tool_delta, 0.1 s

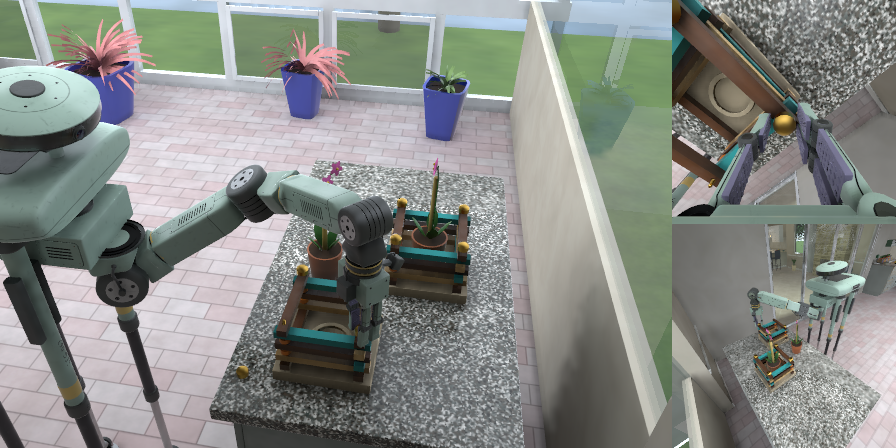R 49 807 774, 0 100 0, 58 0 -82, 31. Base. Camera 967, 0 59 81, 100 0 0

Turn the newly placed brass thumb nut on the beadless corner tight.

R500500500500500444500 B500500500
